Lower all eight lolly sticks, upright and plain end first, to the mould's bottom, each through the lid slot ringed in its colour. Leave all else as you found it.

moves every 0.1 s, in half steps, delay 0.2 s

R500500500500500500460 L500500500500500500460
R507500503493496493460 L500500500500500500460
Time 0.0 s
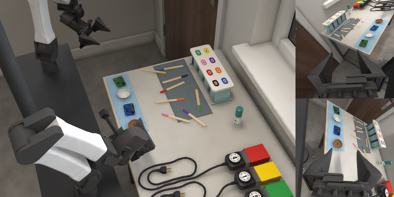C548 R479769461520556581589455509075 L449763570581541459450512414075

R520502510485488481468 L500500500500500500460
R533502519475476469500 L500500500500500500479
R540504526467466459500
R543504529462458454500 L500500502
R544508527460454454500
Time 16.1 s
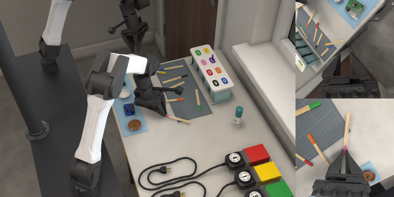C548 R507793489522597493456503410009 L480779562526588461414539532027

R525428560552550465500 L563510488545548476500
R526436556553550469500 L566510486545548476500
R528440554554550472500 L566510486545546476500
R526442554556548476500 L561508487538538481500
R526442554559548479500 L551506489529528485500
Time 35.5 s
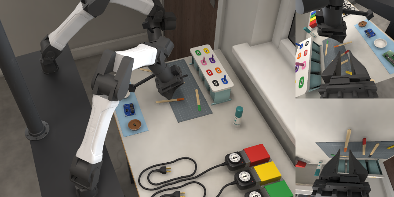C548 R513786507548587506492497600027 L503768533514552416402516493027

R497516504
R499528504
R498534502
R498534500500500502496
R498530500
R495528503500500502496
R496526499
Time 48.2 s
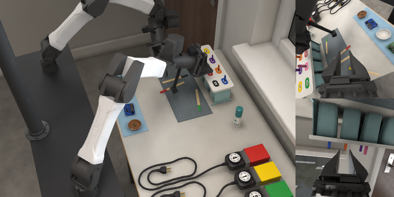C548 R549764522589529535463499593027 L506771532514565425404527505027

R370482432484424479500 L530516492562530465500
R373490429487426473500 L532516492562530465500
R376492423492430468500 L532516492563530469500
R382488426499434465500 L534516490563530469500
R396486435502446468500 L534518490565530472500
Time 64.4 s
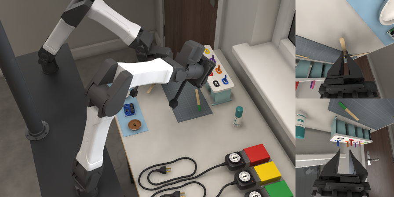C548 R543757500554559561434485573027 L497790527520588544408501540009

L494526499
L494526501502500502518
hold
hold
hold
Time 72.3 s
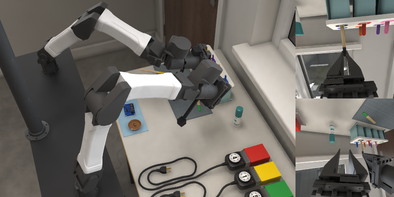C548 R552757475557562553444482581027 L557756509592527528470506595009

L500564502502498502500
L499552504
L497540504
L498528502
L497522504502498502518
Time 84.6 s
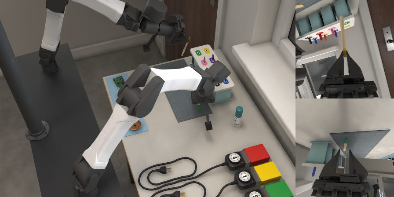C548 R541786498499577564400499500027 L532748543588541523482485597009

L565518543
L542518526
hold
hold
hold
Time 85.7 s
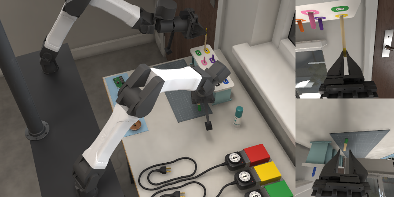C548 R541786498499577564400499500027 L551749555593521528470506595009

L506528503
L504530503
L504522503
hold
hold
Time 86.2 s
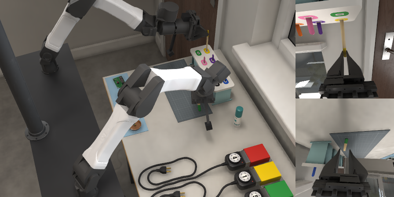C548 R541786498499577564400499500027 L552752556594521528470506595009

hold
hold
L500518500
L496538499500498500500
L495558503
L497566504
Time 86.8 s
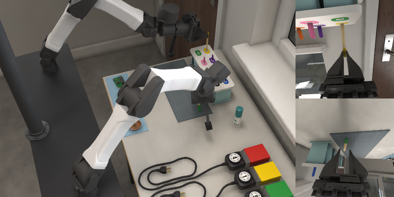C548 R541786498499577564400499500027 L552754555594521528470506595009

L497566504
L497562504
L498550498
L498540498
L497528504
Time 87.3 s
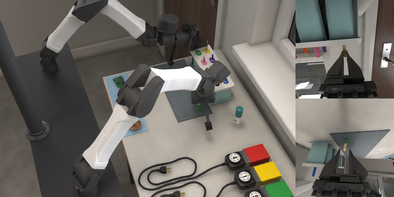C548 R541786498499577564400499500027 L552766556593521529469506595009

L497520504500498502518
L498510498
L498506500
L498506502
hold
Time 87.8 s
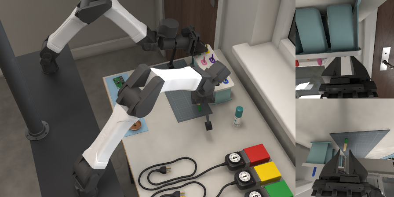C548 R541786498499577564400499500027 L552770555593521529469506595027

L500504502
hold
R496506501 L497498495
R494516501 L477480492
R491528502500498502500 L455464489503502505500
R491532502 L446460485514512525500
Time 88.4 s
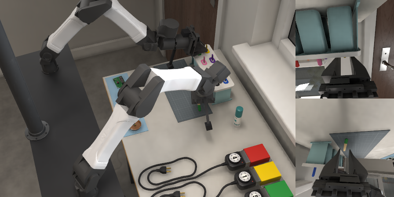C548 R541786498499577564400499500027 L552770555593522529469506595027

R493532503500498502496 L452466487524524543500
R494528501 L453482489530534557500
R496528501500498500496 L454492487529542561500
R494526501 L453496489523546561500
R496524501500498502496 L452492493519548561500
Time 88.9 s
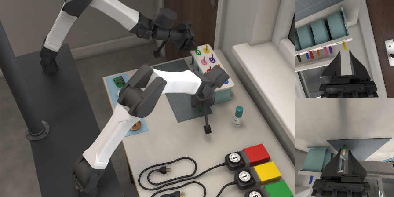C548 R540792498498577564400498499020 L540765553587545520486484598027

R496520499 L454486497511552557500
R496522501500498500496 L456490498504552552500
L456498498500546545500
R496522499498500502497 L460506496495534536500
L474506497496520522500
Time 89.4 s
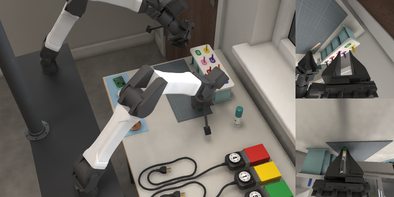C548 R540792499498576565400499499012 L530764551561579496535478591027

R498522500498498500497
hold
hold
R486498499497498504495
R473478505
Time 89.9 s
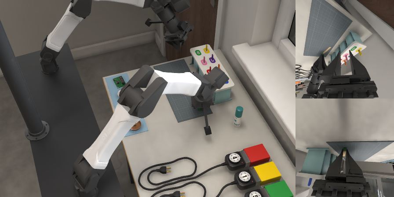C548 R540793499498576565400499498009 L525764550550586487548485586027

R441466519497492504500
R412462536500486502500
R391466546500480500500
R387476548500478500500
R385488545500478500500
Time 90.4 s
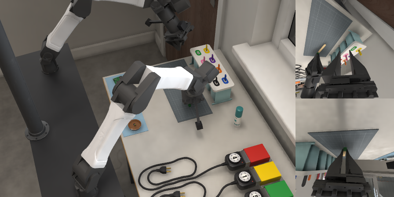C548 R527789503492577563400496492009 L525764550550586487548485586027

R384496543500478500500
R381500544500478500500
R387500546502478498500
R412510536503482496500
R441522521501488494500
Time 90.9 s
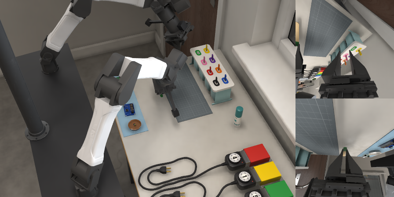C548 R500787514480577561404495473009 L525764551550586487548485586027

R467526512501494496500
R487524506
R498524502 L502502500
R500526498498500500518
hold
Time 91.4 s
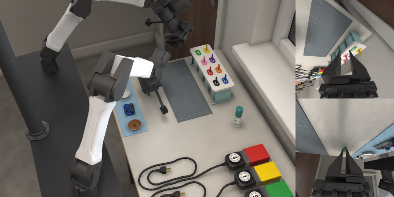C548 R490791518477576560406498466009 L525764551550586487548485586027

hold
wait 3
R501486482498502502500
R510460467496504501500 L498504498500502502500
R528452430492512498500 L479514482504506511500
R553458396493520495500 L456524463508512522500
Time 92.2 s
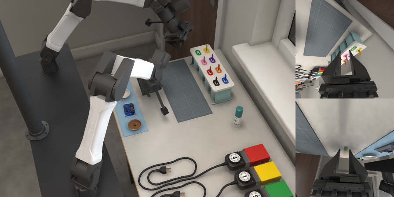C548 R491792518478576561406499467027 L525764550550586487548485586027

R568472368489526492500 L431540436516520536500
R571482363489528492500 L412548416522528545500
R568488360489528492500 L400554407529536550500
R566490358490530490500 L398554407531540551500
R568490358488532488500 L401554412534544547500
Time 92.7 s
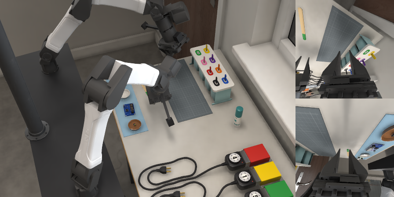C548 R503784495490581558402501482027 L514769540531595491560488579027

R567490364488532488500 L410554419534546543500
R555492384490528488500 L434554440530540534500
R539494412494522491500 L458552463524530525500
R523496445 L479536482513518515500
hold
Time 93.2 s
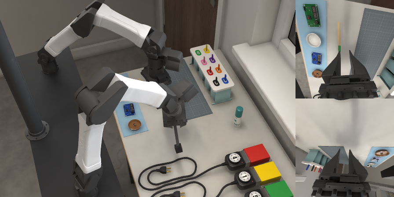C548 R519782464512585551401510506027 L493782521495599512586498552027

hold
R498498498498500500500 L500502500502500500500
R498498498
hold
L502504502
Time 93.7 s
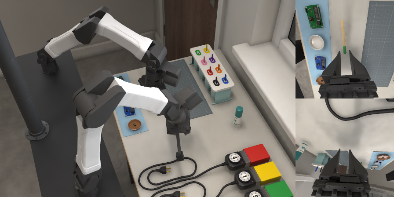C548 R521782458516586549401512511027 L490787518490598518589501545027

L498516500
L497528495
L496532499
L494532497500500500496
L494528497
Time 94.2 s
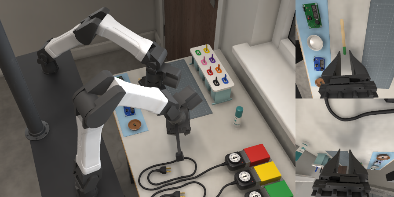C548 R521782457516586548401512511027 L490789518491598518589500545027

L496526497502502502496
L498522500502500502496
L500522500500500500496
L500518498500500500496
L499518496500502500496
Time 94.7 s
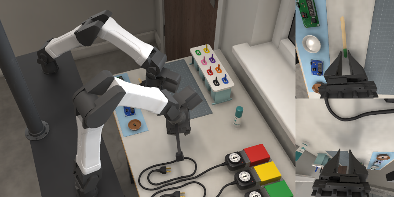C548 R521782457516586548401512511027 L489794518490598518589501545017

L500518500500500500496
L502518500502500500497
L500518498502502500497
hold
L502518500500500500497
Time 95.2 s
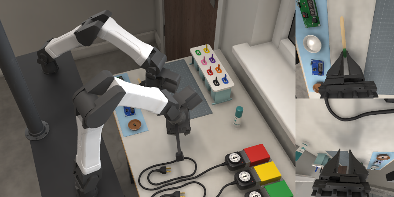C548 R521782457516586548401512511027 L489794517490598518589501545010

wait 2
L508492502500496492500
L513466507497490483500
L528440514494478466500
L546422525492466448500
L558418536490458435500
L558422540488454435500
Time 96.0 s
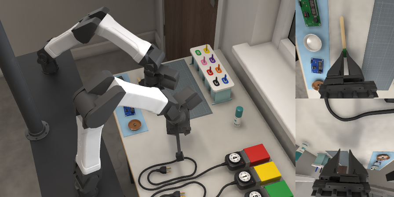C548 R521782457516586548401512511027 L491790518497599517586494550009

L555432541486454436500
L554438539483456438500
L554438539481456439500
L556434539479456439500
L557432542476458436500
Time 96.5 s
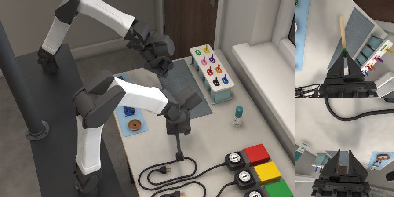C548 R521782457516586548401512511027 L504773527542590514551464578009

L555432543474460436500
L555434543472462435500
L557432544469462437500
L557434544469466437500
L559434544467468437500
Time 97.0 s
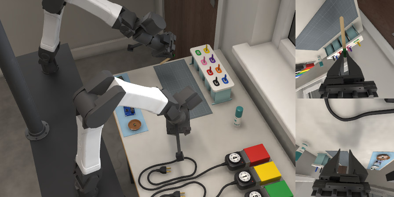C548 R521782457516586548401512511027 L518759536576563518504468595009

L564440547467472439500
L568448550470478443500
L570476548481486462500
L561508540
L542518524
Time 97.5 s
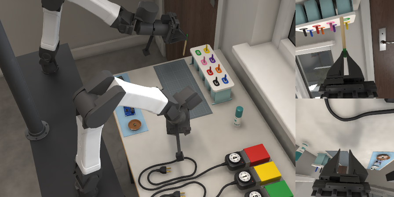C548 R521782457516586548401512511027 L532745546593526527472500596009

hold
L506502503
hold
L504502503
L508514510
L513526517500500502500
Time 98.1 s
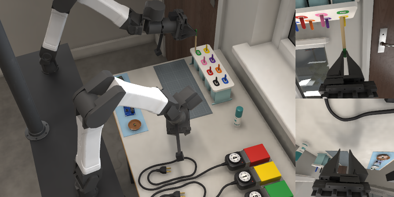C548 R521782457516586548401512511027 L540746551594521528470505595009

L513530517
L512524510
L509520504
L509524504
L507530503499500504500
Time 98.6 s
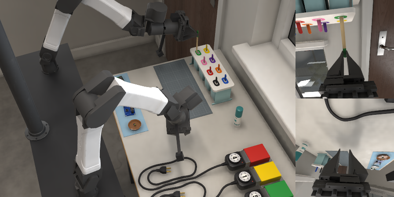C548 R521782457516586548401512511027 L542750553594521528470506595009

L506530503
L504520503
hold
hold
hold
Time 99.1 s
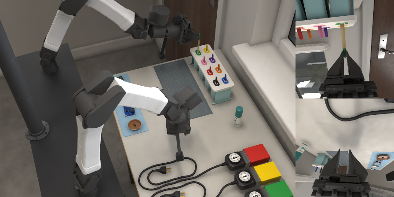C548 R521782457516586548401512511027 L544754553593522528470506595009

hold
L500516502
L496536499498498498500
L495554503
L495564505
L498564502
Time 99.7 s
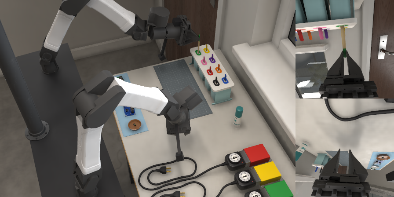C548 R521782457516586548401512511027 L544756552594521528470506595009

L498558502
L497548506
L497540504
L498530500
L500522500500500500518
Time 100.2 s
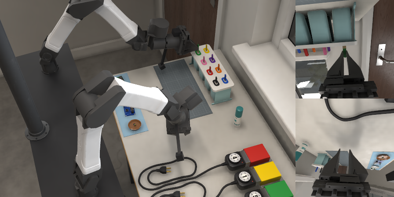C548 R521782457516586548401512511027 L543768553593521529469507595009

L500510502
L498506500
L496506499
hold
hold
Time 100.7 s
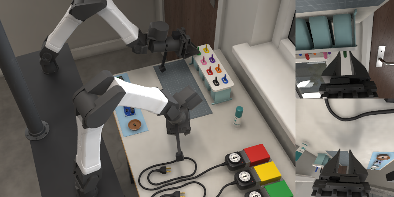C548 R521782457516586548401512511027 L544770553594520528470507595027

hold
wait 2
R500498498500500498533 L474482495502498502533
L447460488499498504500
L411444487497500516500
L389436485493500525500
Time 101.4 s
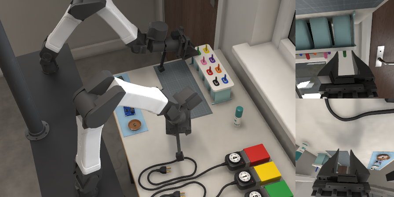C548 R522782457516586549401512512045 L541770552593521529469506595052

L368442487490500533500
L362456488489500535500
L378474491490500531500
L404486492494500523500
L442496493495500513500
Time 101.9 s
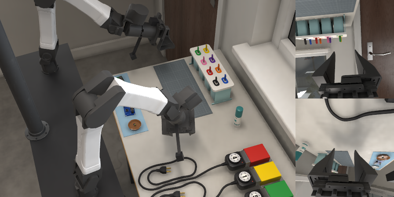C548 R521782457516586549401512511060 L514756550587541527468506594060

L473498495
hold
hold
hold
hold
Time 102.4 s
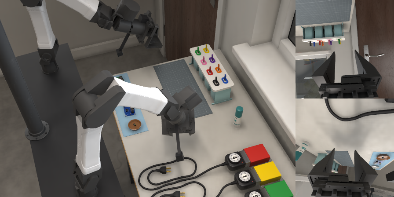C548 R521782457516586549401512511060 L505755549583549527467505594060

hold
hold
hold
hold
hold
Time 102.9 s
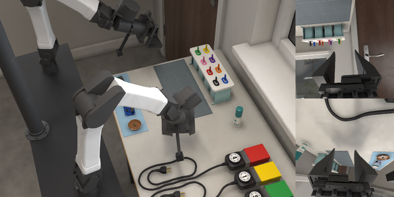C548 R521782457516586549401512511060 L505755549583549527467505594060

hold
